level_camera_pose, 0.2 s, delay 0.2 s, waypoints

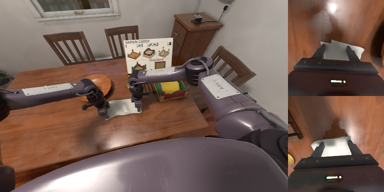R -42 653 352, 0 100 0, 12 0 -99, 79. L -272 653 293, 0 100 -1, -31 0 95, 70. Base. Head -12 56. Camera 667, 0 83 56, 100 0 0
R490663338500600500512500401079 L432663323500600499469500595070 B500500500 E500500

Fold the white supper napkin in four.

R491664339500600500514500401079 L429664327500600500481500598071
